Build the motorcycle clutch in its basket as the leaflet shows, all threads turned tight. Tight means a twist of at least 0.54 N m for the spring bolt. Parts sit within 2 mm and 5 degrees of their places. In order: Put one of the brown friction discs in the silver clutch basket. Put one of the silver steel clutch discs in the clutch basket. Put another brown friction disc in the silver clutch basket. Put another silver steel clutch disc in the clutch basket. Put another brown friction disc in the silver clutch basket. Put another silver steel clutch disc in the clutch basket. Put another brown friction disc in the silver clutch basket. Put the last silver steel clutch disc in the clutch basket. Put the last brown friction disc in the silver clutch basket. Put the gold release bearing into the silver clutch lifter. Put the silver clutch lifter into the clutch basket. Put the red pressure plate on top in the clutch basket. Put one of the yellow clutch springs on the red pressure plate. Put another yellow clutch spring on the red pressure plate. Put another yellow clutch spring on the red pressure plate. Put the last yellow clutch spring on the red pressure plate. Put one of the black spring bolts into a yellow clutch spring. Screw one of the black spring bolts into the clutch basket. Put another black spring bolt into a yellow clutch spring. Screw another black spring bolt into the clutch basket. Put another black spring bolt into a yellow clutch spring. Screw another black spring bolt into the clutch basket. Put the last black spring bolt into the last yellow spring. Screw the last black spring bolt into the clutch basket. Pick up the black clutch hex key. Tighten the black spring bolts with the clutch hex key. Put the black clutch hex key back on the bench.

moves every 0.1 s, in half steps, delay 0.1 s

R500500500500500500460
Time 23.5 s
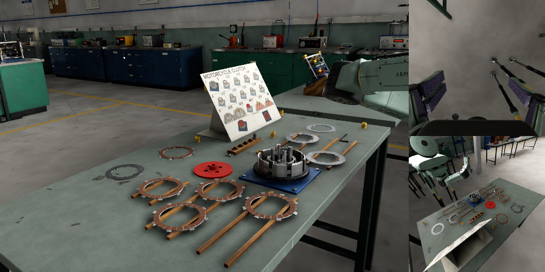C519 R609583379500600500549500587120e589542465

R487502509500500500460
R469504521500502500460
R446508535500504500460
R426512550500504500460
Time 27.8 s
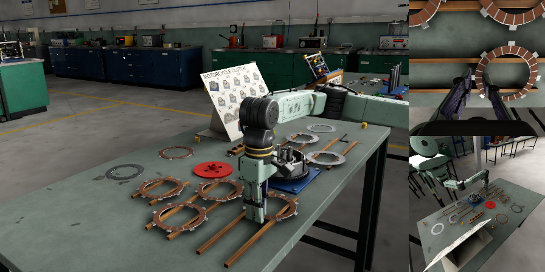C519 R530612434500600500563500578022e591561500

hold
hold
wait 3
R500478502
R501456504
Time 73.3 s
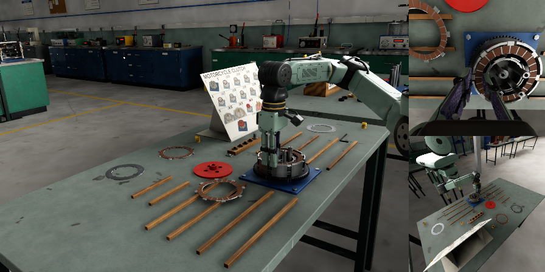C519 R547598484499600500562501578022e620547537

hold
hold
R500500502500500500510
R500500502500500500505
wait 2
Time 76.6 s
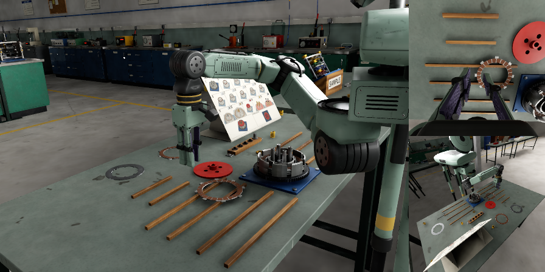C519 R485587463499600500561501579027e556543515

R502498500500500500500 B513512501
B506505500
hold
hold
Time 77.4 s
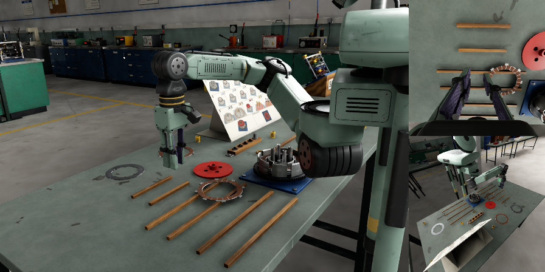C519 R479587461499600500561500579027e551543513

R488504519500496500503
R473508540500492500500
R457512562500486500500
R444514577500482500500
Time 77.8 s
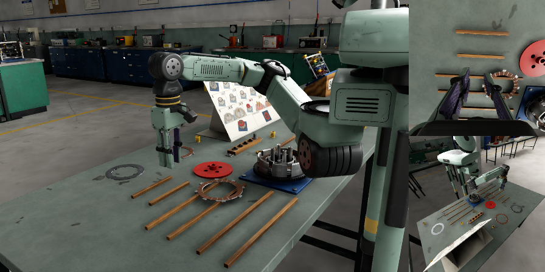C519 R475588467499600500558501582030e551545514

R439518584500482500500e480520502
R438518588502482500500
R437518590502480500500
R435518591502480502500
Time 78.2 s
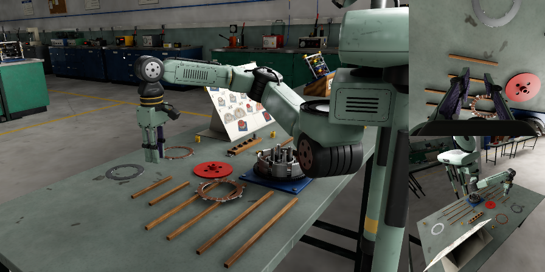C519 R462592486500600499545500589030e546550515

R437518592502480502500e463514491
R435518593502480502500e456510486
R435518591502480502500e447508482
R435518591502480502500e440510477
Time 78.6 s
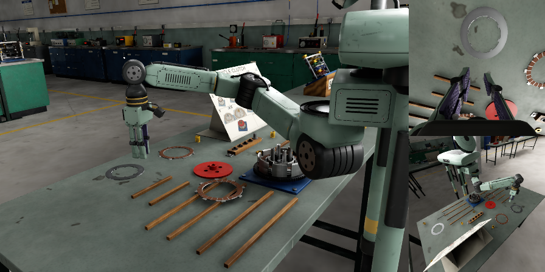C519 R446596508501600499529501596030e533555511

R440516586502480502500e441512473
R446514576502482502500e438504468
R457512562502486502500
R470506543502492502500
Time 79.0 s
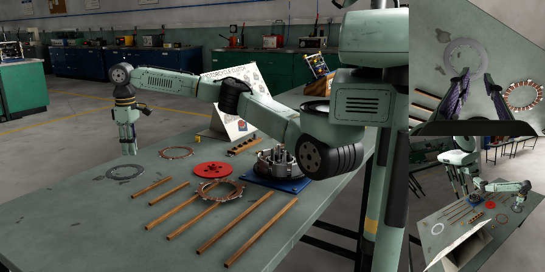C519 R434600525501600499517501599030e520556504

R484502522502496502500
hold
hold
R500500500502500502500
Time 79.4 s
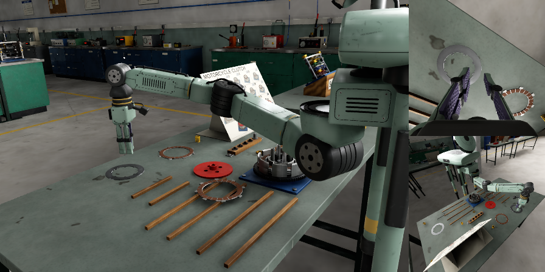C519 R433600527501600499515500599030e517557503

hold
hold
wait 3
R498498500
hold
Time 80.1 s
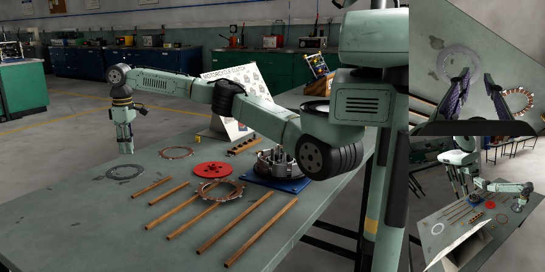C519 R432600527500600500515500599030e517557503

R498500500
hold
hold
R500518500
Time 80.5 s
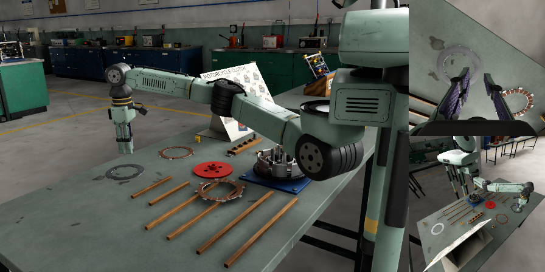C519 R432600527500600500515500599030e517556503

R500538500
R500550502
R502548502498500500500
R502542500
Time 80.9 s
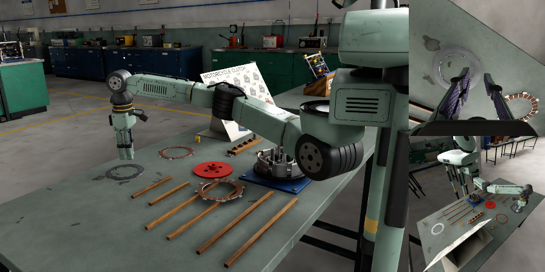C519 R432607528501600500515500599030e518560504

R500532502
R500518500
R499504496
R496504478
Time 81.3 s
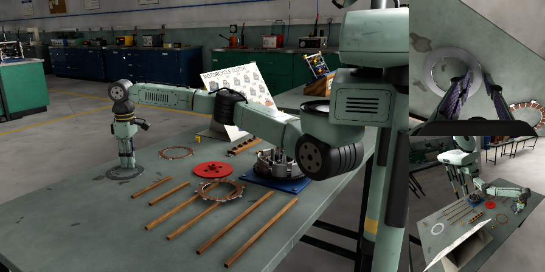C519 R432613527500600499515501599030e519564505

R493504456e505496503
R492504440e505496503
R491504436e502498502
R488504433
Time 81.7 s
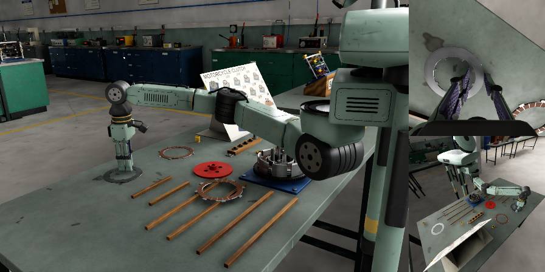C519 R431613520500600500515500599030e520563506

R488504433
R488504433
R490504433
R490504431e488500492
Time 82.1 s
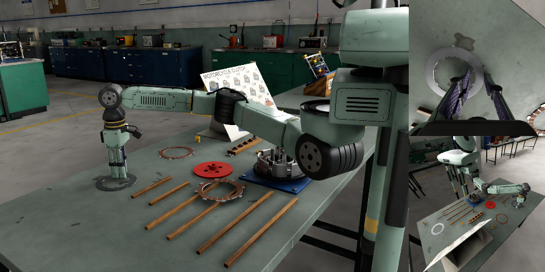C519 R429613506500600500515500599030e519564505

R490504433e486498491
R488504433e485498489
R488504431e483500487
R490504433e483500487
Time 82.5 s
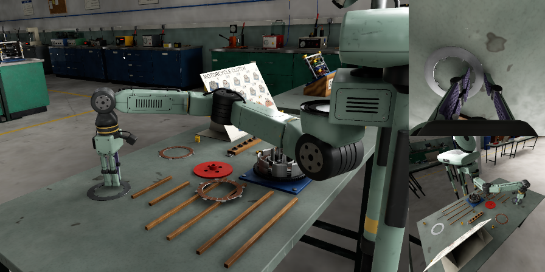C519 R427613492500600500515500599030e516563503

R490504433
R490504433
R490504433
R490504433
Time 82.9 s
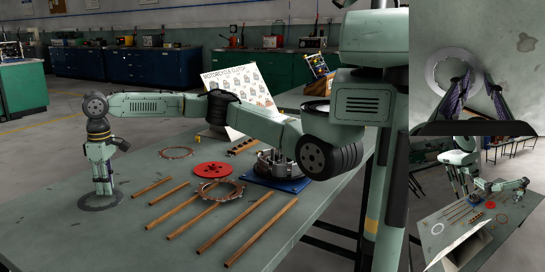C519 R425613478500600500515500599030e512563500

R488504433e480496480
R488504433
R490504431
R490504433
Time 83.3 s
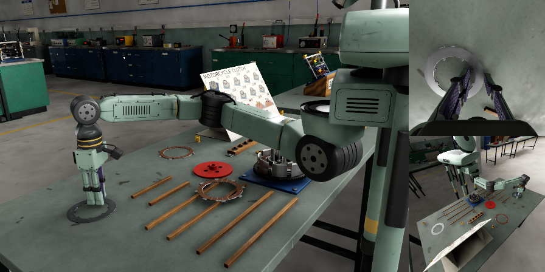C519 R423613462500600500515500599030e505563494

R490504433
R490504433e476496472
R490504433
R490504433
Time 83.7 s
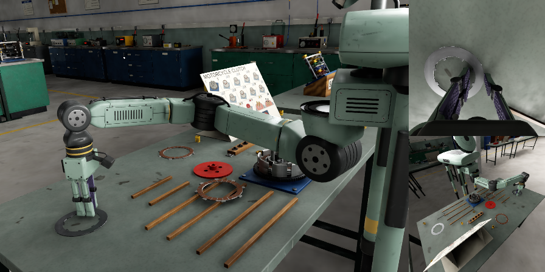C519 R421613448500600500515500599030e500562488

R490504431
R490504433
R490504433e474500464
R490504433e474496460
